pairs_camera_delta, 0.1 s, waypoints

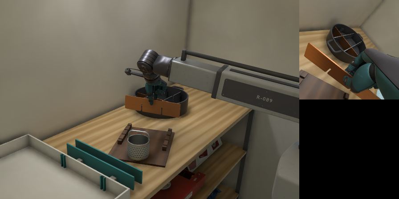R 10 8 1263, -3 93 37, 31 -34 89, 0, tips 15 41 121, 23 54 121, 6 54 122, -8 28 65, -17 31 57. Base. Camera 614, 4 -93 -37

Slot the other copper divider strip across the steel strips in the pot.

position x=+27 y=-36 z=+95 rotation rx=+0.5 ry=+5.8 rz=+2.1 thumb thumb_x=+2 thumb_y=+16 thumb_z=-7 index index_x=-2 index_y=-8 index_z=-3 middle middle_x=-1 middle_y=-8 middle_z=-4 ring ring_x=+0 ring_y=+0 ring_z=-2 little little_x=+0 little_y=-1 little_z=+1 | base forward=+0 left=+0 turn_left=+0.0
